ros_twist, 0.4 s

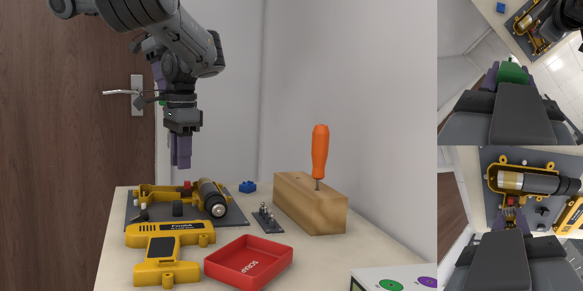R 207 9 84, 1 1 -100, 29 -96 0, 25. L 197 172 240, 20 -26 -95, -76 -65 1, 46. Base. Camera 126 -878 297, 18 96 -19, 98 -18 2

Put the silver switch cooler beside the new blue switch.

right_twist: {linear: {x: 0.070, y: 0.024, z: 0.004}, angular: {x: 0.00, y: 0.01, z: 1.41}}
right_gripper: {position: 0.000}
left_twist: {linear: {x: 0.000, y: 0.000, z: 0.000}, angular: {x: 0.00, y: 0.00, z: 0.00}}
left_gripper: {position: 0.037}
cmd_vel: {linear: {x: 0.000, y: 0.000}, angular: {z: 0.000}}
